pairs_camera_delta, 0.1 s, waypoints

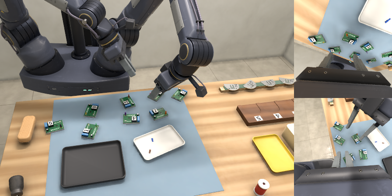R -52 -91 882, 50 70 51, 2 58 -82, 13. L 47 -23 862, -36 42 83, -74 42 -53, 66. Camera 636, 4 -74 -67

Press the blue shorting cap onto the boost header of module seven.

R: position x=-7 y=-9 z=-11 rotation rx=-6.1 ry=-6.4 rz=-8.2 | L: position x=-11 y=+38 z=-45 rotation rx=-2.1 ry=+10.0 rz=+7.5 grip=-40
